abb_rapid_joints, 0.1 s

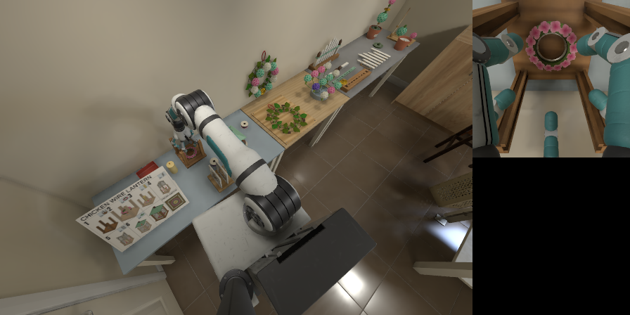R joints -7 73 64 0 42 -37, 712 83 145, 1 0 -100, 72 69 0, 96, tips 0 -57 147, 51 -17 146, 33 45 146, -33 45 147, -50 -17 146. Torso joints 897. Base. Camera 1 152 1066, 43 -27 -86, -53 -85 0
MoveAbsJ [-7.2,73.3,63.8,-0.1,42.3,-36.7], vmax, fine, tool0;
g_MoveTo 96.0;
Set_thumb [0.0,-57.2,146.6];
Set_index [51.5,-17.2,146.5];
Set_middle [32.8,44.5,146.4];
Set_ring [-32.7,44.9,146.7];
Set_little [-50.3,-16.7,146.0];
Set_torso [896.9];
Set_base [0.0,0.0,0.0];

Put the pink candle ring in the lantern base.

MoveAbsJ [-7.2,67.9,67.4,0.0,44.4,-36.7], vmax, fine, tool0;
g_MoveTo 95.5;
Set_thumb [0.0,-55.7,146.7];
Set_index [51.8,-17.3,146.5];
Set_middle [33.1,44.8,146.4];
Set_ring [-33.0,45.1,146.7];
Set_little [-50.6,-16.9,146.1];
Set_base [0.1,0.0,0.0];
